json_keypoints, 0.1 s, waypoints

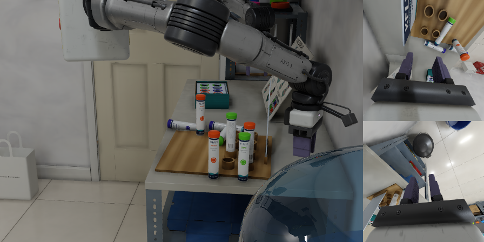R 481 -450 1070, 1 0 -100, -58 -81 0, 26. L 505 81 1125, 2 10 -99, -96 26 1, 46. Base. Camera 75 -1493 1528, 11 94 -34, 99 -11 0
{"right": {"points": [480.0, -449.7, 1189.7, 494.0, -431.2, 1069.7, 467.5, -468.2, 1069.6]}, "left": {"points": [502.3, 68.0, 1244.7, 473.2, 89.2, 1125.7, 536.5, 71.9, 1125.2]}, "base": [0.0, 0.0, 0.000]}

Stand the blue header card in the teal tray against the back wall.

{"right": {"points": [479.4, -449.5, 1189.4, 493.3, -430.9, 1069.5, 466.8, -467.9, 1069.3]}, "left": {"points": [514.1, -12.4, 1268.6, 482.9, -2.0, 1148.6, 545.7, -20.9, 1148.6]}, "base": [-0.2, -0.5, -0.001]}
